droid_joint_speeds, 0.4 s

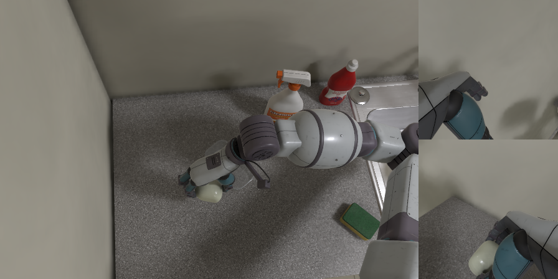R joints -23 58 51 134 80 -71 4, 418 -454 118, -5 11 -99, 96 29 -1, 66, tips 22 14 153, 30 100 154, 5 101 154. L joints 36 140 42 103 136 -88 40, 367 212 770, 0 0 -100, -100 0 0, 119, tips 21 14 152, 30 -130 154, 6 -130 154. Torso joints 498. Camera 394 -171 1151, 4 -38 -92, -98 -19 3

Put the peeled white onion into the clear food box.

[-0.08, -0.19, 0.14, 0.10, -0.37, -0.12, 0.58, 0.57, 0.000, 0.000, 0.000, 0.000, 0.000, 0.000, 0.000, 0.000, 0.000, -0.01, 0.00, -0.01, 0.01, 0.00, 0.01, 0.00, 0.00, 0.000, 0.000, 0.000, 0.000, 0.000, 0.000, 0.000, 0.000, 0.000, 0.004]
